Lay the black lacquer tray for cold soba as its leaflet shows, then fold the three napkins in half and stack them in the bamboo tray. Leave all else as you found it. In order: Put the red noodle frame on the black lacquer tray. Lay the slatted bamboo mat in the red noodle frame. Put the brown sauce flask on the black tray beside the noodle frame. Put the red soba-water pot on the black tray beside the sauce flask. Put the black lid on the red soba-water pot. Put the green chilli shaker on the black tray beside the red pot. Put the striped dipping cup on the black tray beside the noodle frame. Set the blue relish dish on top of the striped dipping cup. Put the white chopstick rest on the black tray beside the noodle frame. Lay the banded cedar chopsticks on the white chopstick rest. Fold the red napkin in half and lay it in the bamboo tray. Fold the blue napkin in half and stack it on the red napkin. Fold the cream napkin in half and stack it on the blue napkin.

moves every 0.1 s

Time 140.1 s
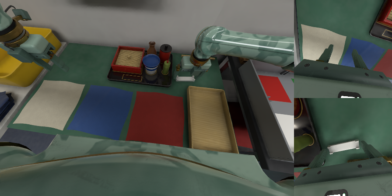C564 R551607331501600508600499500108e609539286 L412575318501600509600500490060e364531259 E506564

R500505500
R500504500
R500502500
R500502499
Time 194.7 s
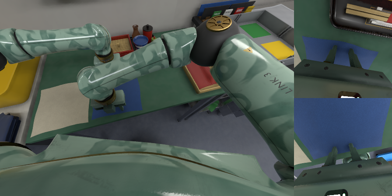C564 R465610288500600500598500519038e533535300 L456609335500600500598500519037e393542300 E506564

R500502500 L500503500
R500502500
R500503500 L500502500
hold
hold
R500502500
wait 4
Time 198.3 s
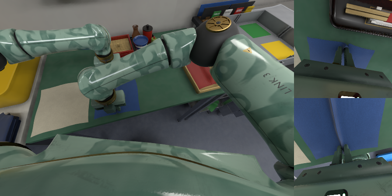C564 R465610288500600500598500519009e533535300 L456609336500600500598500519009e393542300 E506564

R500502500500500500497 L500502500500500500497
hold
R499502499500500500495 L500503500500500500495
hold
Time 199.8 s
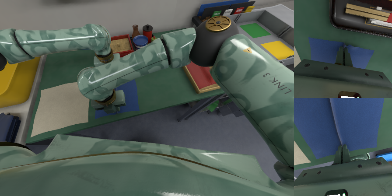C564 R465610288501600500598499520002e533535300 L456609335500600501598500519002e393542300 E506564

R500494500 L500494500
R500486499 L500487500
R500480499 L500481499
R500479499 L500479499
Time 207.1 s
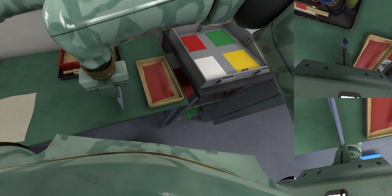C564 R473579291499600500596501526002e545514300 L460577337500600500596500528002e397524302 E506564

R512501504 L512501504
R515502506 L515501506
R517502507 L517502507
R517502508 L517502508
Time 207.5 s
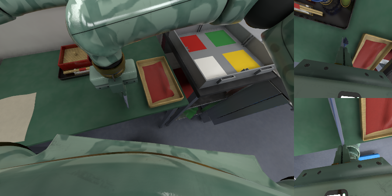C564 R479580293499600500596501527002e551515301 L466578339500600500596500527002e402524306 E506564

R517502507 L517502507
R517501507 L517502506
R517501507 L517501506
R517502507500500499500 L517501507
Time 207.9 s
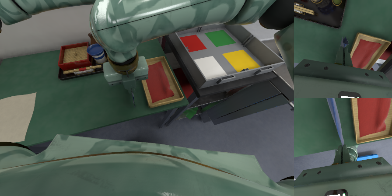C564 R486581297499600499596501526002e558516302 L473579343500600500596500527002e409524309 E506564

R517502507 L517502507
R517502507 L517502507
R517501507 L517501506
R517501506 L517501506
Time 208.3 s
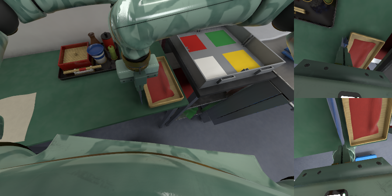C564 R493582300500600499596501526002e565516302 L481580346500600499596500528002e417524312 E506564

R517502505e517505499 L517501505
R517502505e518507499 L517502505
R518502504 L518502505
R518503505 L518503504
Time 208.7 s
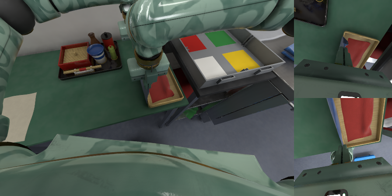C564 R501583302500600499596501526002e573519302 L488581348500600499596500527002e425525314 E506564

R517503504501499499500 L517503504
R517504504 L517504504501501500500
R517506504 L516505504
R517508504 L516507504
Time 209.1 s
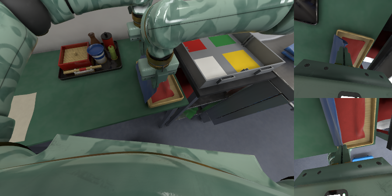C564 R508585305500600500596500527002e580521300 L496583350500600500596501527002e433527315 E506564

R516508504 L516508504
R515508504 L516509504
R514509504 L515509504
R514510504 L514510503
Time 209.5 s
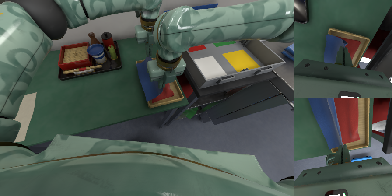C564 R515589306500600500596500527002e586524299 L502587352500600500596501527002e440530315 E506564

R514511503 L514511503
R514512503 L513511503
R513512503 L513512503
R512513503 L512513503
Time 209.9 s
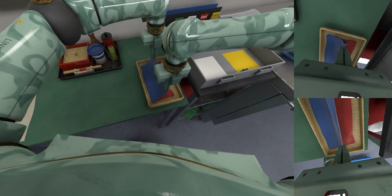C564 R521594308500600500596500527002e591528297 L508593354500600499596501527002e448533315 E506564

R511514503 L512513503
R511514503 L511514502
R511514502 L510514502
R510514502e510515495 L510514502
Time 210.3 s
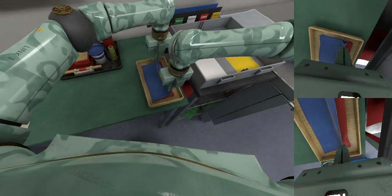C564 R526600309500600500596500527002e595533295 L513599355500600499596500527002e454538314 E506564

R508513502 L509513502
R507511502 L507511501
R504508501 L504508501
R502505500 L502505500
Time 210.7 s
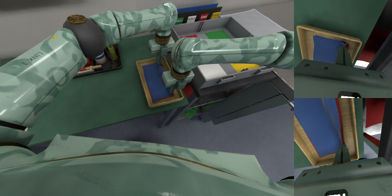C564 R529605310500600500596500527002e598537294 L516604356500600500596500527002e459541312 E506564

L501502500
R501500500
hold
hold
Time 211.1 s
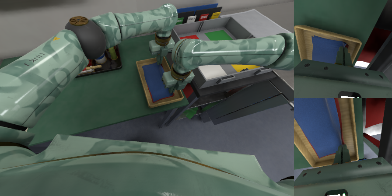C564 R529606310500600500596500527002e598538294 L516605356500600500596500527002e460541312 E506564

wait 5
R501499500500500501510 L501499500500500500510
R502499500500500501520 L502499500500500500520
R503499500 L503500500
R503499500 L503500500
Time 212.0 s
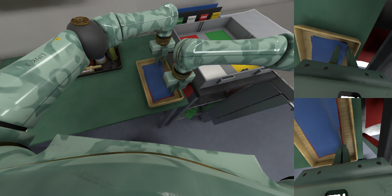C564 R530606311499600500596501527002e599538293 L517605357500600500596500527022e461541312 E506564

R502499500 L502499500
R501499500 L501498500
hold
hold
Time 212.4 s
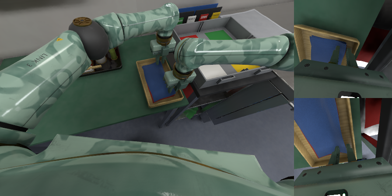C564 R531606311500600500596501527022e600538293 L518604357500600500596500527022e462541311 E506564

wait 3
R502496500 L502496500
R503492500 L503492501
R503487500 L503486500
R502482500500500500503 L502481500501500500503
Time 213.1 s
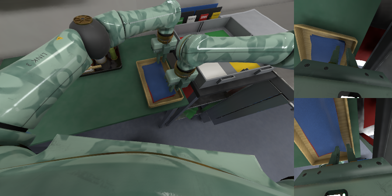C564 R532603311499600500596501527022e601536292 L519601357500600499596500527022e463540311 E506564

R500479500500500499503 L500479500
R498479498500500499504 L498480498
R493481496 L493481497
R489483495500500500503 L489483495499500500506
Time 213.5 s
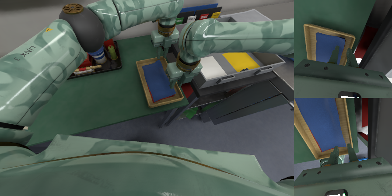C564 R531594311500600500596500527027e600529293 L518593357500600501596500527025e460535312 E506564

R486485495 L486485494
R485487494500500500504 L486486494500500500504
R485487493 L485486493
R485487493500500500503 L485486493
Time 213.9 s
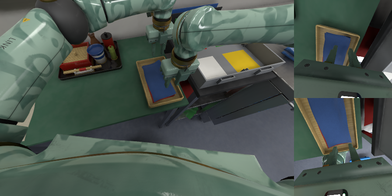C564 R525588308500600500596500527034e595524295 L512587354500600501596500527035e451531314 E506564

R486487494 L486488494499499500500
R488490495 L488490495499499500503
R492493496 L492493497
R495496497 L495496497
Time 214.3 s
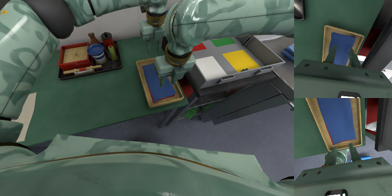C564 R520584306500600500596500527037e591520296 L507583352500600500596500527038e445528315 E506564

L498497498
hold
R500499500
L500500500
hold
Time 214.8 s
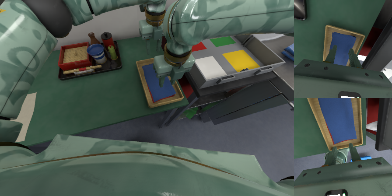C564 R519584306500600500596500527037e590520296 L506582352500600500596500527038e444528315 E506564

B499503500
B497507500
B495513500
B492519500
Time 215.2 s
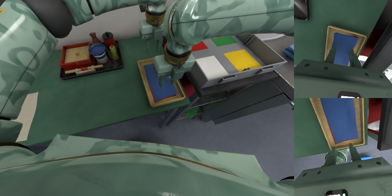C564 R519584306500600500596500527037e590520296 L506582352500600500596500527038e444528315 E506564

B490524500
B488529500
B486534500
B484539500
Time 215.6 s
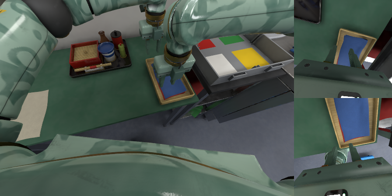C564 R519584306500600500596500527037e590520296 L506582352500600500596500527038e444528315 E506564

B482543500
B481546500
B480549500
B479552500
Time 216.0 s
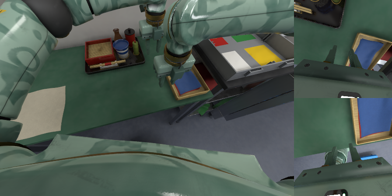C564 R519584306500600500596500527037e590520296 L506582352500600500596500527038e444528315 E506564

B478554500
B477555500
B476556500
B477557500
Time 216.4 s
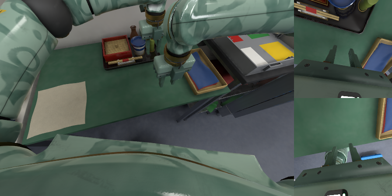C564 R519584306500600500596500527037e590520296 L506582352500600500596500527038e444528315 E506564

B477556500
B477555500
B478554500
B479551500
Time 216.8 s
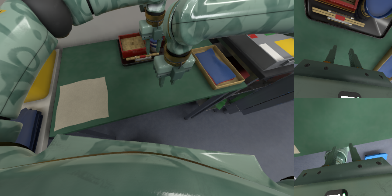C564 R519584306500600500596500527037e590520297 L506582352500600500596500527038e444528315 E506564

B480549500
B481546500
B482542500
B484538501
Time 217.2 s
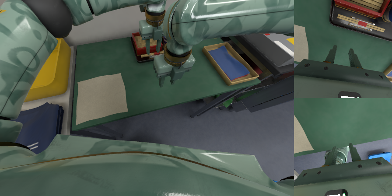C564 R519584306500600500596500527037e590520297 L506582352500600500596500527038e444528315 E506564

B486534500
B488529500
B490524500
B493519500
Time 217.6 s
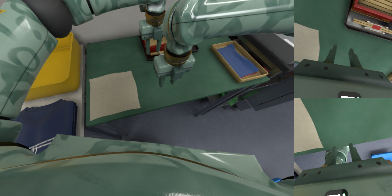C564 R519584306500600500596500527037e590520297 L506582352500600500596500527038e444528315 E506564

B495513500
B497507500
hold
hold
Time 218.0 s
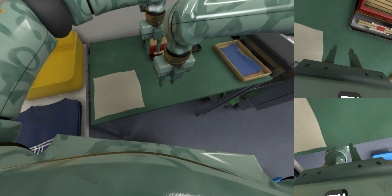C564 R519584306500600500596500527037e590520297 L506582352500600500596500527038e444528315 E506564

hold
hold
hold
hold
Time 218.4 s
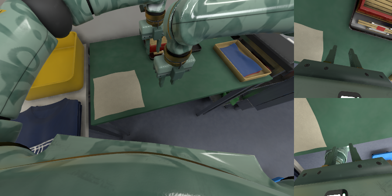C564 R519584306500600500596500527037e590520296 L506582352500600500596500527038e444528315 E506564

R494501497 L494501498
R486503495 L486503495
R475506492 L475506492
R467508490 L467508490
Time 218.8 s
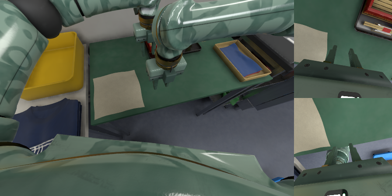C564 R511586304500600500596500527037e584520299 L499584350500600500596500527038e437528315 E506564

R463509488 L463509489
R463509488 L463510489
R464509488 L464510488499501500500
R465509488e467510506 L463510488
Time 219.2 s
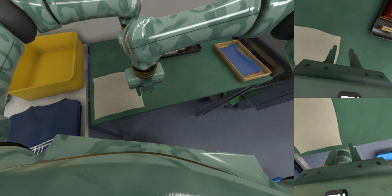C564 R496590299501600500596499527037e568521303 L483588345500600500596500527038e420530313 E506564

R465509489500501501500e466510504 L464509489
R464509489 L465508490
R464509488 L465508489
R464510488 L465510488
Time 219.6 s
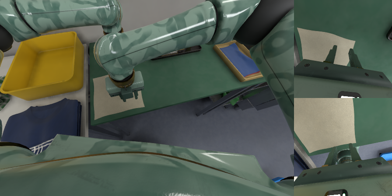C564 R480594294500600500597500526037e553524303 L468592341500600500596500526038e405532308 E506564

R467515489 L467516490
R471521491 L471521491
R478524493 L477523493
R484523495 L483523495
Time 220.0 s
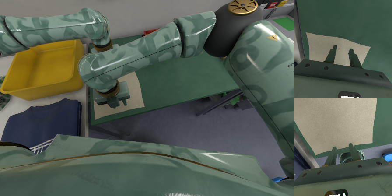C564 R469603291500600500597499526037e539530301 L456601337500600500596500527038e395537301 E506564

R490517497 L490517496
R494510498 L495510497
R498504499 L498504498
R500501499
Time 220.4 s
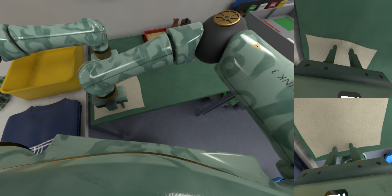C564 R467607290500600500596500526037e536534301 L454605336500600500596500527038e392540300 E506564

L500500500
hold
hold
R501501500 L501500500
R502502500 L502502500
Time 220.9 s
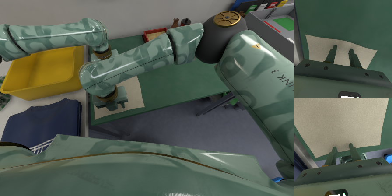C564 R467607290500600500596500526037e536534301 L454606337500600500596500527038e393540300 E506564

R502502500 L502503500
R501502500 L501502500
R500502500 L500502499
R500502500 L500502499
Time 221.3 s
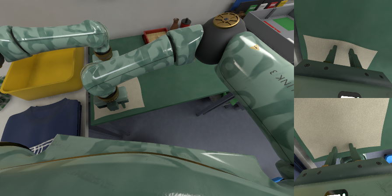C564 R467609290500600501596500526037e536534301 L455607337500600500596500527038e393541300 E506564

R500502499 L500502499
R500502499 L500502500
R500502499 L500503500
R500502500 L500503499
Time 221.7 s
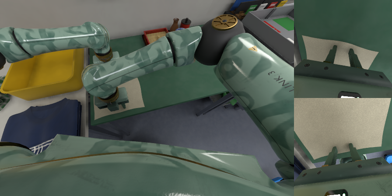C564 R467610290500600501596500526037e536535301 L455608337500600500596500527038e393542300 E506564

R500502500 L500502499
R500502499 L500503499
R500502499
R500503500
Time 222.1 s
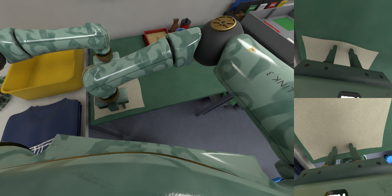C564 R467610290500600501596500526037e536536301 L455609337500600501596500527038e393542300 E506564

R500503499499500500500 L500502499
hold
R500502499
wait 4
R500502499500500501497 L500503499499501500496
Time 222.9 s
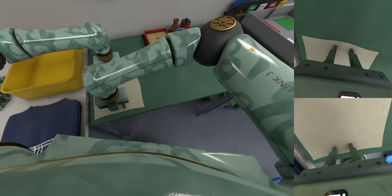C564 R467610290500600500596500526037e536536301 L455609337500600500596500526038e393542300 E506564

hold
R500502499500500500497 L500502499500500500500
hold
R499502499499500501497 L500502499499500500496
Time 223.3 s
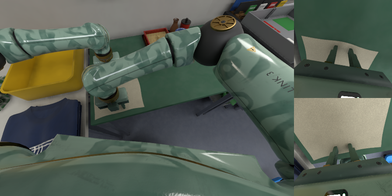C564 R467610290501600501596499527030e536535301 L455609337500600501597500526031e393542300 E506564

hold
L500503499500500500497
L499503499500500500490
R500502500500500500496 L499502499499500500497
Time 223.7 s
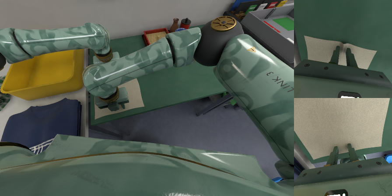C564 R467610290500600500596500527026e536536301 L455609337500600501597500526021e393542300 E506564

hold
hold
hold
R499502499500500501496 L500503499500500500497
hold
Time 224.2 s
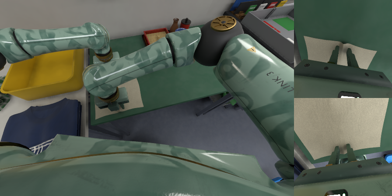C564 R467610290500600500596500526023e536536301 L455609337500600500597500526022e393542300 E506564

hold
hold
R499502499500500500495 L499502499499500500496
hold
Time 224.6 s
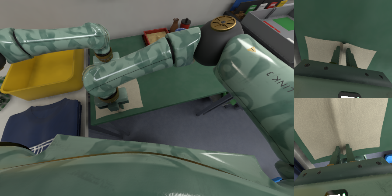C564 R467610290500600500596499526018e536536301 L455609337500600500597500526019e393542300 E506564

L500502499500500500497
L500503499
R500502500500500501496 L499503499499500500497
hold
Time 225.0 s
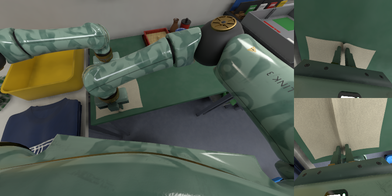C564 R467610290499600501596500527015e536536301 L455609337500600500597500526014e393542300 E506564

L500502500
hold
R500502500499500499496 L500503499500499501496
hold
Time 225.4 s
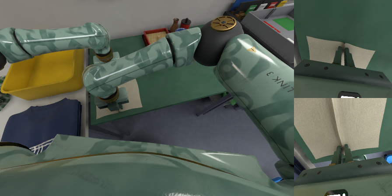C564 R467610290500600500596500526011e536536301 L455609337500600501596500526010e393542300 E506564

R501502500500500500497 L499503499500500500500
L499502499
L500502500499500500497
R501503500 L500503500
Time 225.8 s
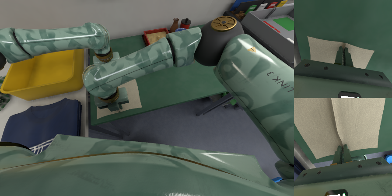C564 R467610290500600500596500527006e536536301 L455609337500600500597500526004e393542300 E506564

L500503500500500500504
hold
R501502500500500500495 L499502499499500500495
hold
